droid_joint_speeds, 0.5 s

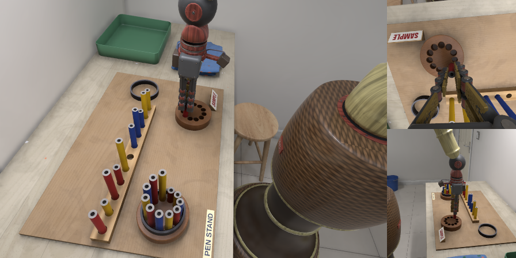R joints -1 23 19 112 0 26 -3, 523 8 89, 0 0 -100, -6 100 0, 14. Torso joints 244. Camera 435 506 553, 7 -65 -75, -97 -23 10

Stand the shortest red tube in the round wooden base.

[0.00, 0.02, 0.01, -0.01, -0.01, -0.02, 0.01, 0.78, 0.000]
